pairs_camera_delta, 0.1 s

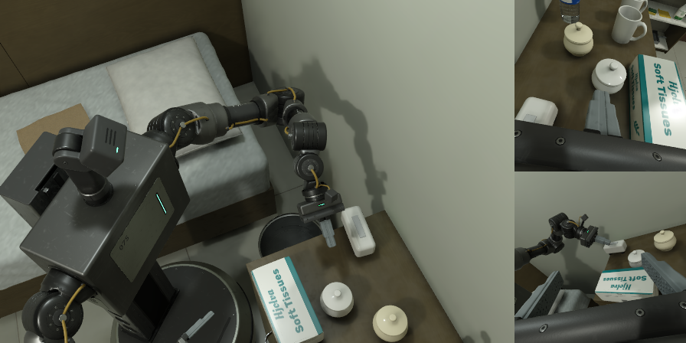R -61 351 1128, 66 -55 52, 71 69 -16, 110. L 193 184 1401, 30 95 11, -95 31 -10, 0. Camera 2243, -9 -54 -84

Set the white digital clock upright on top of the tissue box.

R: position x=+0 y=+0 z=+0 | L: position x=+8 y=-15 z=+8 rotation rx=+0.1 ry=+0.3 rz=+0.4 grip=+40
